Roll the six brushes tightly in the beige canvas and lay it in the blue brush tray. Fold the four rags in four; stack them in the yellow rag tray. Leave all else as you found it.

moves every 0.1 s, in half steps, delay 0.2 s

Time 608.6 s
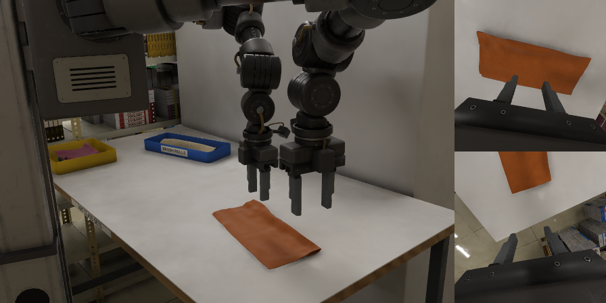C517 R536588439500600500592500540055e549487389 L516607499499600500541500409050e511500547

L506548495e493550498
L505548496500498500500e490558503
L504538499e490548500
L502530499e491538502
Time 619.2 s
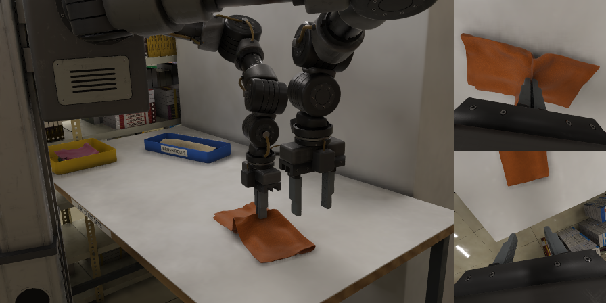C517 R536588439500600500592500540055e549487389 L517618498500600500542500409002e508514548

L500520500
L499524498
L499522498
L499518498
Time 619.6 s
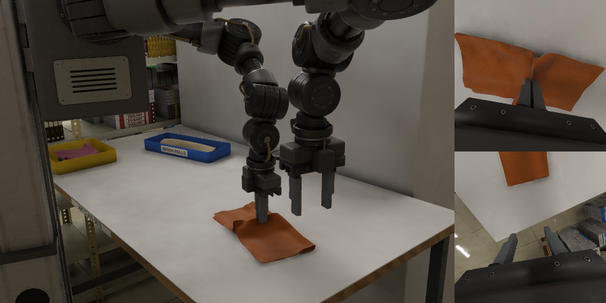C517 R536588439500600500592500540055e549487389 L517621498500600500542500409002e508517547

L500512500500500500514
hold
hold
hold
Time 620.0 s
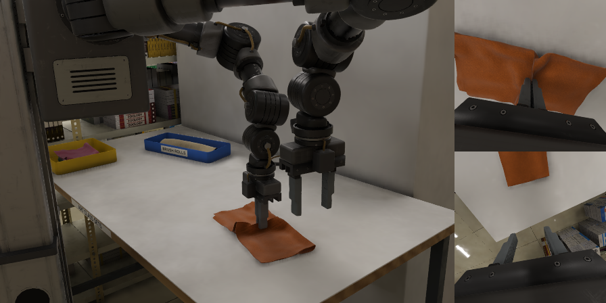C517 R536588439500600500592500540055e549487389 L517625498500600500542500409009e507519546

L498500501499500498516
hold
hold
hold
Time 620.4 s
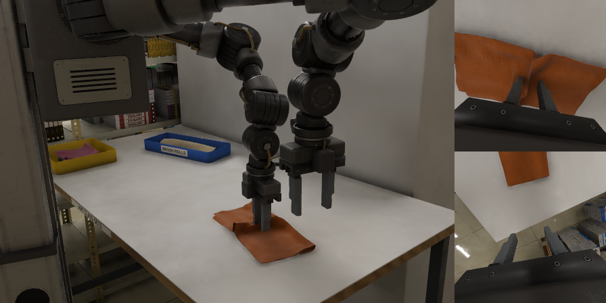C517 R536588439500600500592500540055e549487389 L517625498500600500542500409032e507519547

L500500500500500500516
hold
hold
hold
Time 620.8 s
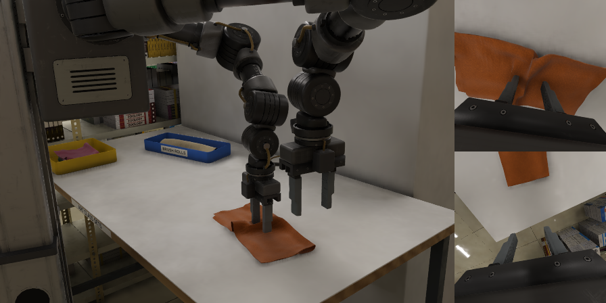C517 R536588439500600500592500540055e549487389 L517625498500600500542500409048e507519547

L500500500500500500509
hold
hold
L500500500
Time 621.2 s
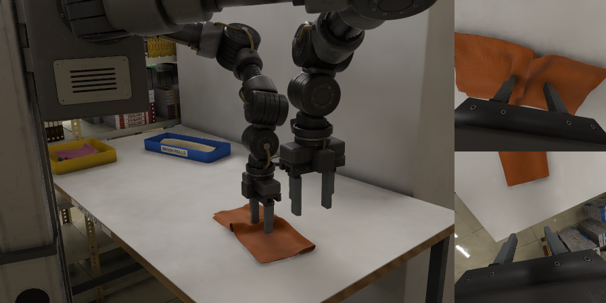C517 R536588439500600500592500540055e549487389 L517625498500600500542500409057e507520547

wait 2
L498502501
L497504502500500500503
L496506505
L498506504
L500508503
L498510501
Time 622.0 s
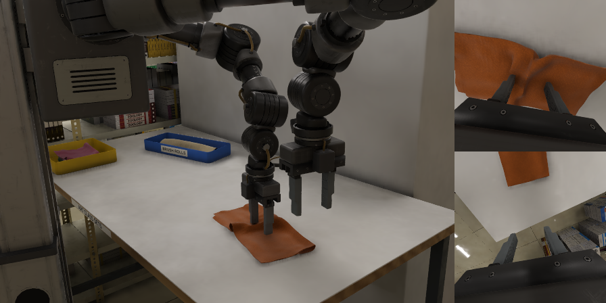C517 R536588439500600500592500540055e549487389 L517625498500600500542500409060e507520547

L499510498
L499508498
hold
hold
